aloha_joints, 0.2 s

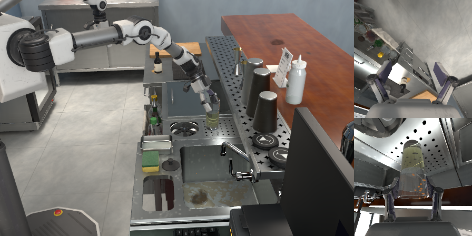R joints 95 10 49 -50 -47 108, 708 -478 915, 7 -57 -82, 99 13 0, 60. L joints 120 0 69 0 -51 0, 680 247 1051, 0 0 -100, 0 100 0, 96. Torso joints 775. Camera -431 -1330 1666, 63 59 -50, 68 -74 -2
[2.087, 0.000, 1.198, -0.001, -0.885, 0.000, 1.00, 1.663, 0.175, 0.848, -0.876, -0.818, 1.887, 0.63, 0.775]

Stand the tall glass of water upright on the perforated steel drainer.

[2.088, 0.000, 1.199, 0.000, -0.884, 0.000, 1.00, 1.664, 0.175, 0.852, -0.879, -0.817, 1.891, 0.53, 0.775]
